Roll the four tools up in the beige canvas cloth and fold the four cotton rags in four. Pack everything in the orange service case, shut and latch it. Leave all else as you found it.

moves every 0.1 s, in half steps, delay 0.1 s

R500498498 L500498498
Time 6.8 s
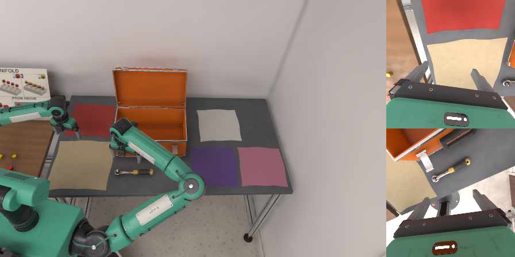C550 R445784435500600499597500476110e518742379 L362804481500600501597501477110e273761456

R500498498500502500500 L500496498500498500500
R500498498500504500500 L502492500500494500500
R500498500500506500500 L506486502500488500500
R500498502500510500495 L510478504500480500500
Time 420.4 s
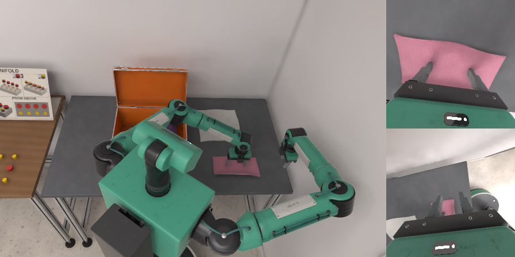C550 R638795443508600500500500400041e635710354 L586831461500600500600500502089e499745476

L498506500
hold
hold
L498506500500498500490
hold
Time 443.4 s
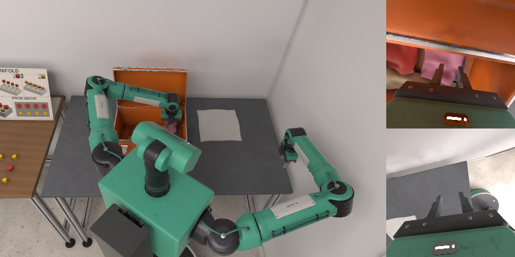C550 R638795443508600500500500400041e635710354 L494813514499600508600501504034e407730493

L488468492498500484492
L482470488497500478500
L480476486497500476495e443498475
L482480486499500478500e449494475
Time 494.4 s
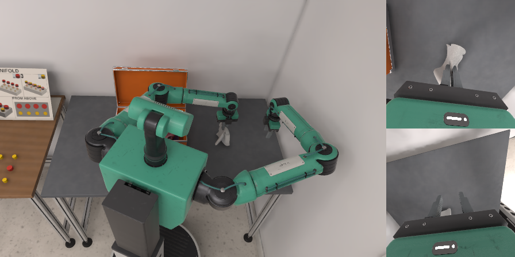C550 R622790485500600500500500400042e636712395 L569806507499600500599501513004e476742501

L496466494
L496470496
L496478498
L498486498
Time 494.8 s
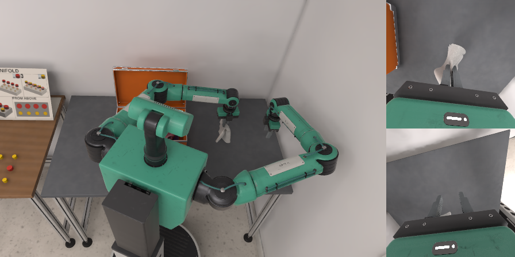C550 R622790485500600500500500400042e636712395 L569799506499600500599501513004e475739502

hold
hold
L496498498
hold
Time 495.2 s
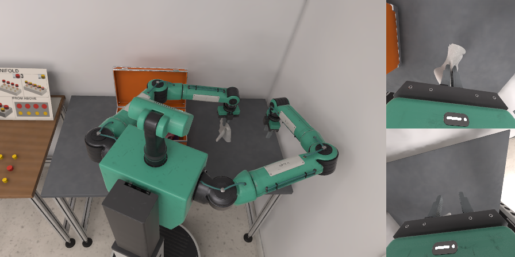C550 R622790485500600500500500400042e636712395 L569797506499600500599501513004e475738501

hold
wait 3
L496492498
L494486498
L492476498500502500500
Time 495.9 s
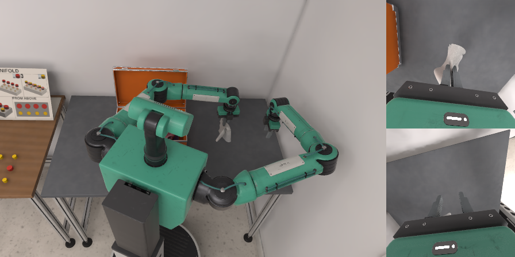C550 R622790485500600500500500400042e636712395 L569797506499600500599501513004e475738502

L490468496500504500500e500480502
L488460496502504500500
L486456496502506500500
L484452496500506498500
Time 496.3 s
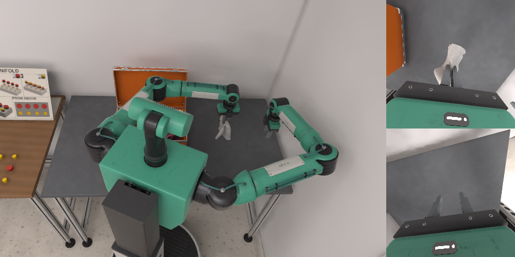C550 R622790485500600500500500400042e636713395 L567791505499600501599501511004e474734503

L484454496500506498500
L486452496500506500500
L486452496500504500500
L482456496502504500500
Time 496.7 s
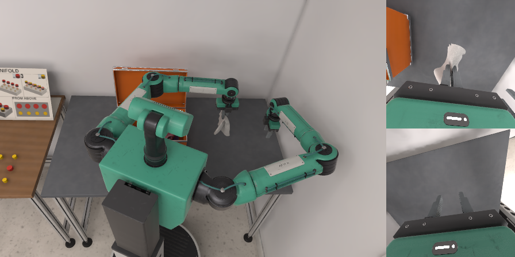C550 R622790485500600500500500400042e636713395 L565780504500600501600500506004e471729504

L476458495502504500500e484472506
L470464497e480476508
L464470499500502500500
L458474497
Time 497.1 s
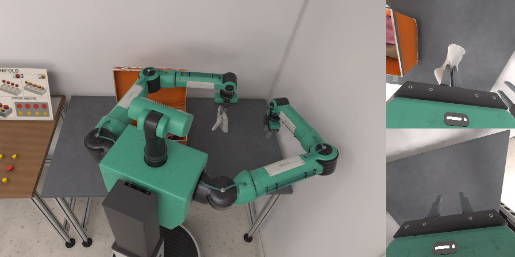C550 R622790485500600500500500400042e636713395 L560772504500600502600500504004e466723506

L454476499
L454478499
L456478497502500500500
L456478497
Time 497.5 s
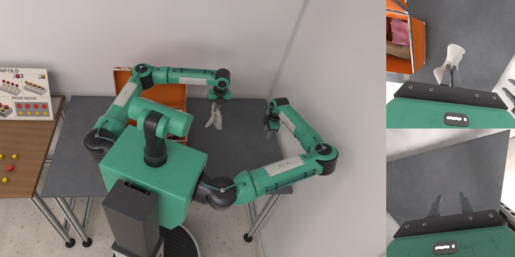C550 R622790485500600500500500400042e636713395 L551767504500600502600500503004e458721509

L454480499
L458480499
L466484499
L476488499
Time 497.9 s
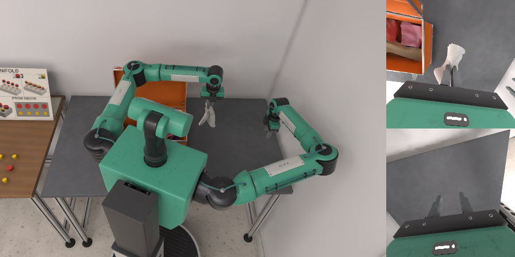C550 R622790485500600500500500400042e636713395 L542763504500600503600500503004e449720511

L484492498
hold
hold
hold
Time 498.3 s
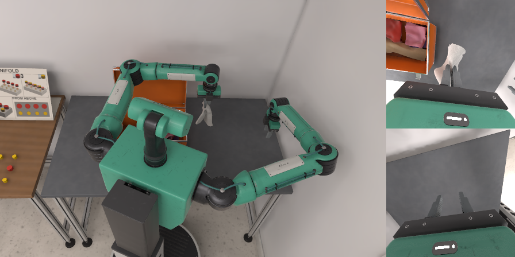C550 R622790485500600500500500400042e636713395 L539761504500600503600500503004e446719512

hold
hold
hold
hold
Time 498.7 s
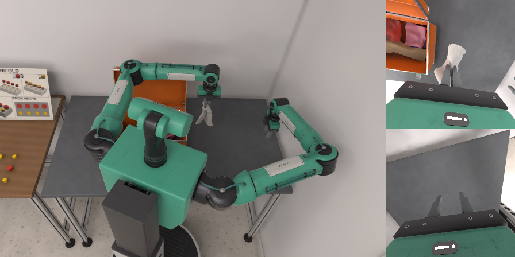C550 R622790485500600500500500400042e636713395 L539761504500600503600500503004e446719512

hold
hold
hold
hold
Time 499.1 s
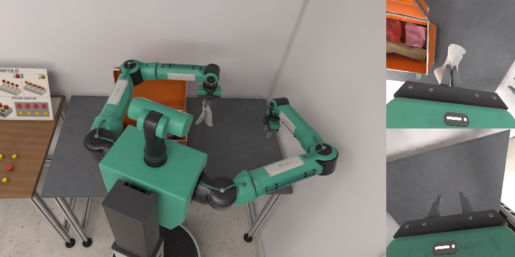C550 R622790485500600500500500400042e636713395 L539761504500600503600500503004e446719512

L496498498
L490498500
L480498500
L464498499502500500500
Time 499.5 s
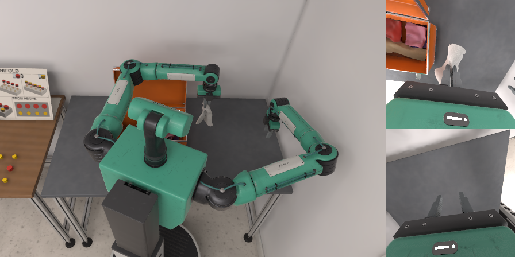C550 R622790485500600500500500400042e636713395 L538761504500600503600500503004e446719512

L450498501e456500507
L438500503e446498507
L432500502
L432500502
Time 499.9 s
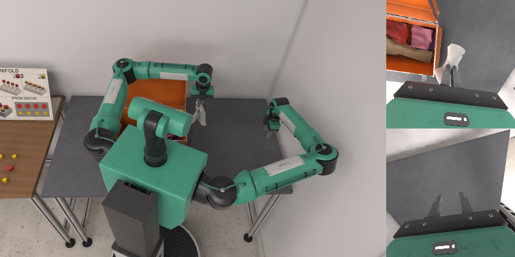C550 R622790485500600500500500400042e636712395 L529761504500600504600500503004e436719513

L432500502500500500500
L430500502
L430500502
L430502502
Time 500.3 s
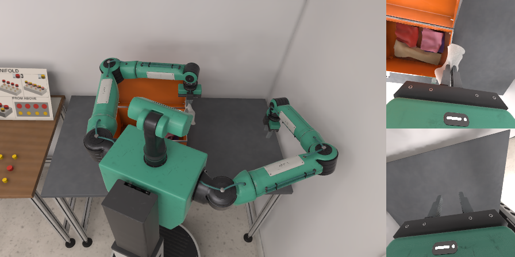C550 R622790485500600500500500400042e636713395 L514762505500600504600499503004e422720514

L430504502502500500500
L432506502e438502489
L432510500
L434512500
